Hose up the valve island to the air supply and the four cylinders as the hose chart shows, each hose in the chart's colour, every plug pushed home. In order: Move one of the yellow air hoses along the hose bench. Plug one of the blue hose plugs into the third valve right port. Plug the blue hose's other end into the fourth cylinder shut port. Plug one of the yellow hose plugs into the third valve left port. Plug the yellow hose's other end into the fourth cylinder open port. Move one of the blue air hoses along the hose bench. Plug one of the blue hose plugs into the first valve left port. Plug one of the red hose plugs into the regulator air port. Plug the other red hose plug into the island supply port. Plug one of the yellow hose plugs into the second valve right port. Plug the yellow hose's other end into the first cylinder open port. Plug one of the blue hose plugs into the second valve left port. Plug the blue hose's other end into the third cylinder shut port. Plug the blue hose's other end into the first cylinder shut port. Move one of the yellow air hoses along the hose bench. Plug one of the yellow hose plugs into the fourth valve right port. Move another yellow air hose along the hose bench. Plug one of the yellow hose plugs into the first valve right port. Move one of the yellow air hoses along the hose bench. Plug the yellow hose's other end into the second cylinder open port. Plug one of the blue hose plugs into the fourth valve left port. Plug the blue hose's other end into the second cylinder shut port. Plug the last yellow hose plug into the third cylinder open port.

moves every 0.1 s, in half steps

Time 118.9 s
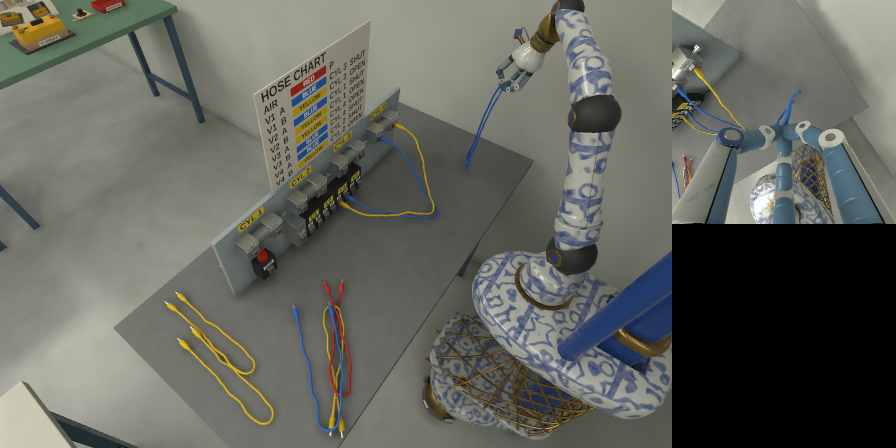C552 R625670518476595519593529475000t500491643i506503643m496503642e635631428

hold
hold
hold
hold
hold
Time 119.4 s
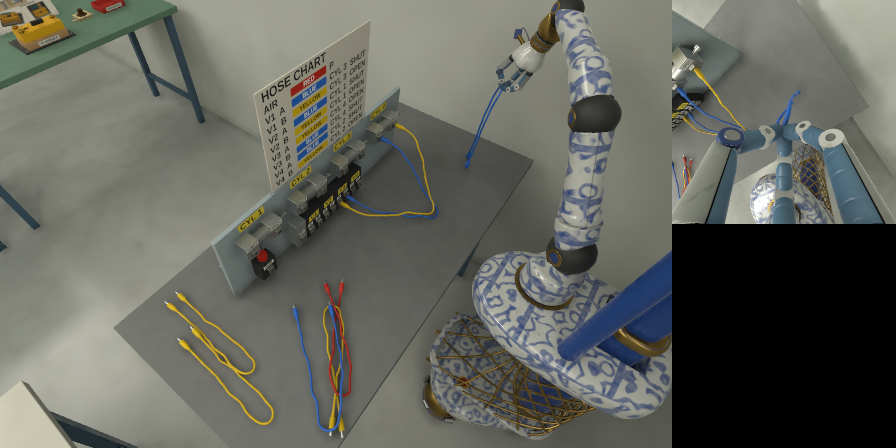C552 R625670518476595519593529475000t500491643i506503643m496503642e635631428

hold
hold
R496504500500502500500
R492512500498504500500
R486522500498506502500
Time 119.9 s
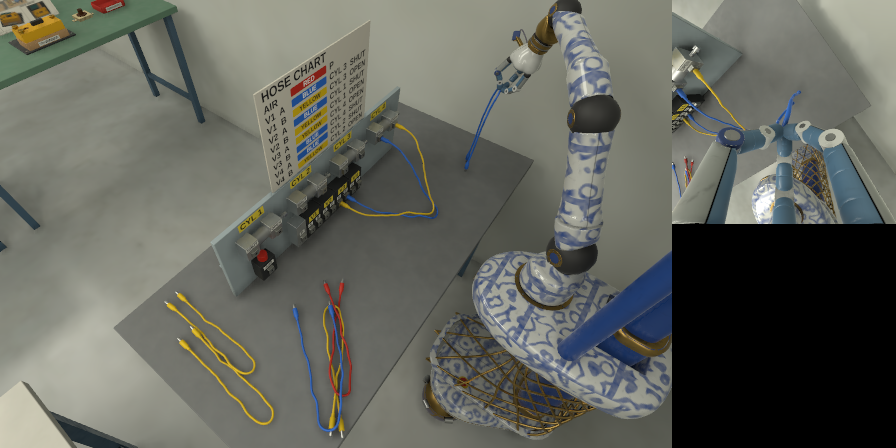C552 R624672518476595519592529473000t500491643i506503643m496503642e635631427

R482532500498510502500
R478544500496514502500
R478554498494516502500
R488562492494516500500
R502568484494514498500
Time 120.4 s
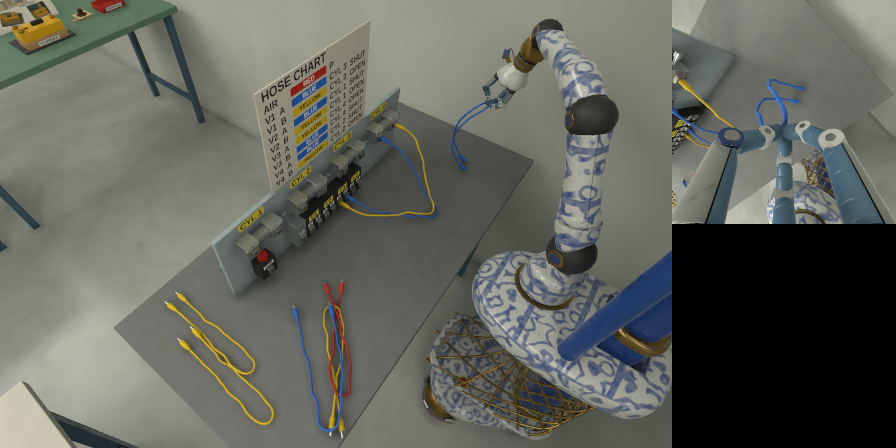C552 R619687517477596517587528460000t500491643i506503643m496503642e632630425

R516574478492510494500
R530578474492510492500
R538580468490508490500e510494490
R542580464490508490500e508496496
R544580468490508490500
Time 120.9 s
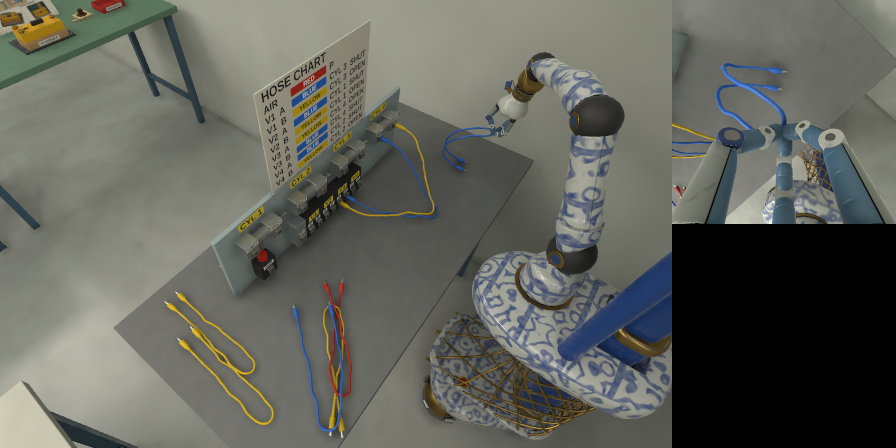C552 R629709509486598511585518450000t500491643i506503643m496503642e633629423

R542582470492506488500
R540584472492504488500
R538582476492504490500
R536582480494502492500
R534582482494502492500t500517490
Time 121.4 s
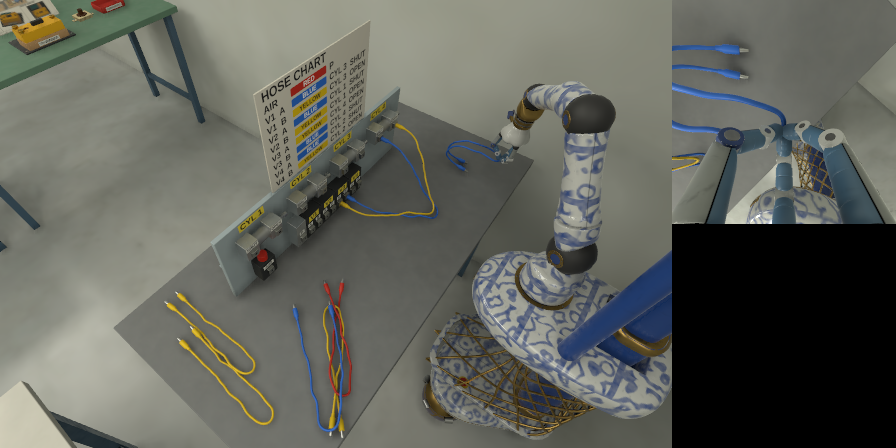C552 R639732502494600504584507447000t500491643i506503643m496503642e632631427

R532580482494502492500i478488483
R528576486496502492500
R522568488496500494500
R514558490498500496500
R510546494
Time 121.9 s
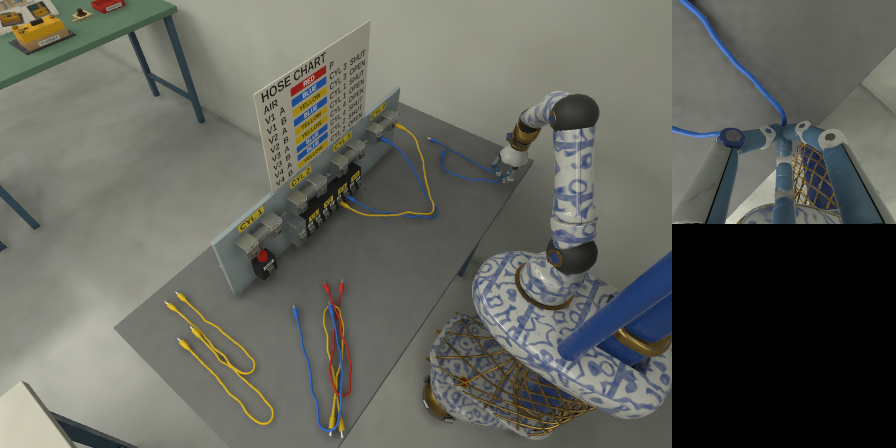C552 R646751498500600500584500446000t500492643i506503643m496503642e630637436

R506534498m520488484
R502522500
R500512500
Ri477487482
Rt500517489
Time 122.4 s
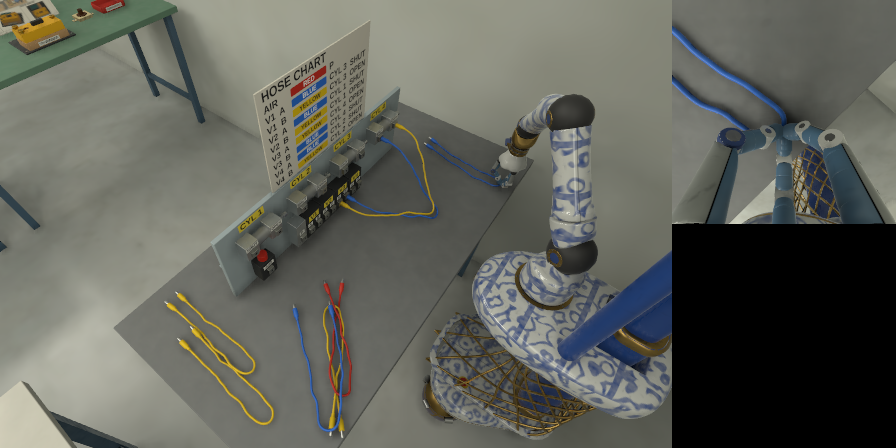C552 R646755498500600500584500446000t500491643i506503643m496503642e630639439

R498500500
Rm520488483
R500500500
hold
Rt500515491i480489484m517490486
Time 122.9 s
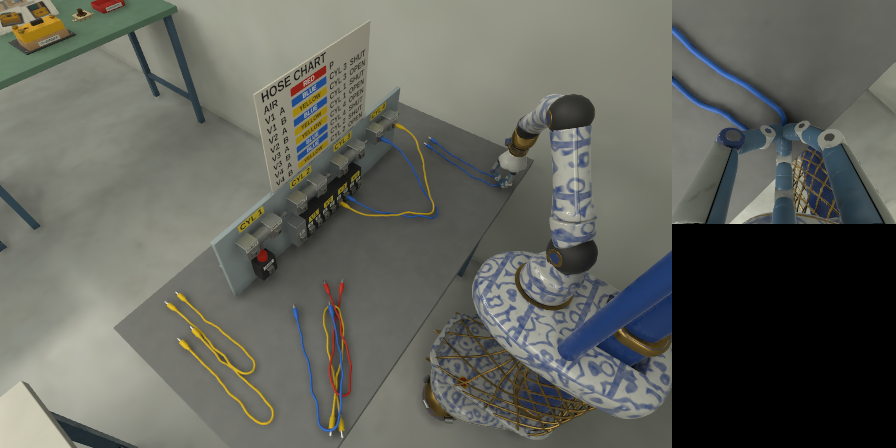C552 R646756498500600500584500446000t500491643i506503643m496503642e630639439

Rt500502498i494497495m504497496
Rt500488502i510507502m488507503
Rt500483503i516510503m482510504
Rt500484503i516510504m484510504
Rt500492501i510506502
